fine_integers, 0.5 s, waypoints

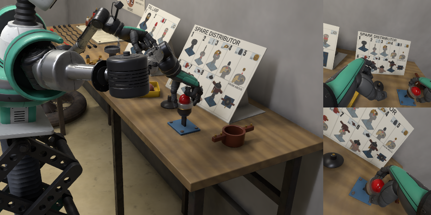R 507 -214 98, -1 -1 -100, 100 -4 -1, 52, tips 14 14 124, 24 81 125, 6 81 125, -10 43 56, -22 42 51. L 484 16 219, 24 -71 -67, -95 -32 0, 49, tips 15 -3 125, 15 -90 126, 6 -43 74, -10 -41 66, -22 -39 60. Base. Camera -123 -1239 646, 42 80 -43, 89 -46 1
50658,-21385,9810,22615,21802,-124,5164,1440,1417,12420,2375,8106,12528,584,8056,12540,-975,4266,5577,-2193,4173,5087,48378,1615,21919,20307,-14539,9066,4852,1519,-306,12464,1514,-9013,12575,629,-4305,7371,-993,-4053,6561,-2163,-3928,5955,0,0,0

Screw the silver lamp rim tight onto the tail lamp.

50865,-21446,9819,30266,8068,-71,3665,1741,3783,11979,2223,6830,12382,604,6867,12301,-990,4207,5597,-2152,4152,5113,48423,1644,21910,20300,-14535,9066,4850,1519,-281,12462,1520,-9013,12573,631,-4305,7381,-997,-4025,6515,-2143,-3931,5964,-1,8,4
